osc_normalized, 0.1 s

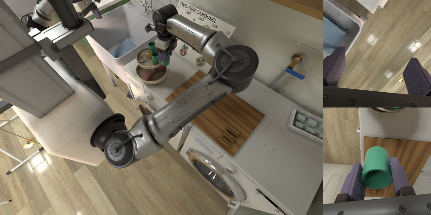R 457 -47 279, 0 -1 -100, 99 17 0, 41. L 375 377 320, 7 -19 -98, -94 -34 0, 94. Base. Camera 37 -388 770, 35 31 -88, 64 -77 -2

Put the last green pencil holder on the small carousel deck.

[-0.009, 0.151, -0.002, -0.001, 0.002, 0.038, 0.21, 0.000, 0.000, 0.000, 0.000, 0.000, 0.000, -1.00, 0.000, 0.000, 0.000]
